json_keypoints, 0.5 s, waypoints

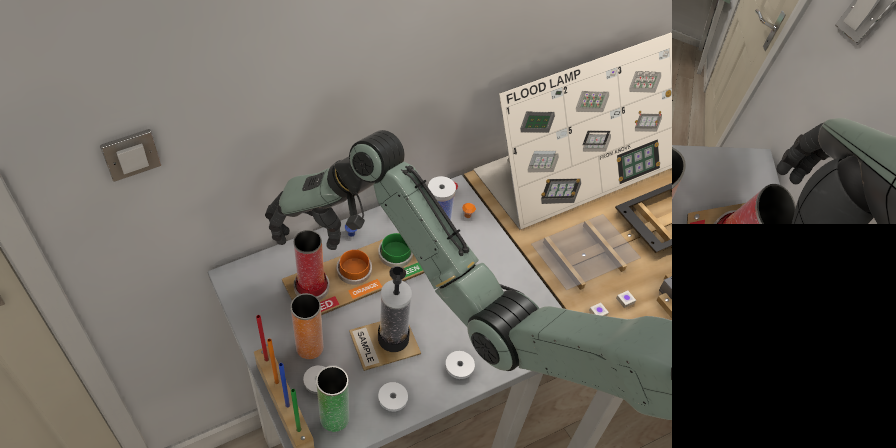R 657 393 175, -1 1 -100, 45 89 0, 74, tips 19 9 149, 31 102 150, 8 103 150, -13 48 79. Camera -217 495 1339, 60 -11 -79, -21 -98 -2
{"arm": {"points": [657.8, 392.1, 294.9, 635.7, 350.9, 174.7, 678.4, 434.9, 175.1], "thumb": [19.0, 9.2, 148.7], "index": [30.9, 102.2, 150.3], "middle": [8.4, 102.9, 150.3], "ring": [-13.4, 48.2, 79.3]}}

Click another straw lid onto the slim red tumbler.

{"arm": {"points": [575.1, 383.3, 323.9, 552.7, 341.9, 203.8, 595.6, 426.2, 204.0], "thumb": [19.1, 8.8, 148.8], "index": [30.9, 102.4, 150.3], "middle": [8.3, 103.1, 150.3], "ring": [-13.3, 48.3, 79.4]}}
